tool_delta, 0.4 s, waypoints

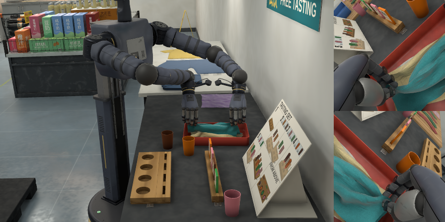R 100 709 1750, 0 100 -1, 7 -1 -100, 0, tips 15 42 123, 20 57 125, 3 55 125, -12 51 121, -28 53 109. L 288 710 1734, 0 100 -1, 25 1 97, 0, tips 13 -46 124, 23 -55 126, 4 -58 122, -12 -50 119, -27 -65 109. Base. Camera 785, -1 35 94, 100 4 0

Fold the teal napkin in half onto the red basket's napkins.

R498519509501500500501t502512495i500492497m500495498r500500500l500500500 L496482509500501500500t504485494i498513495m501506497r500500500l500500500 B500500500
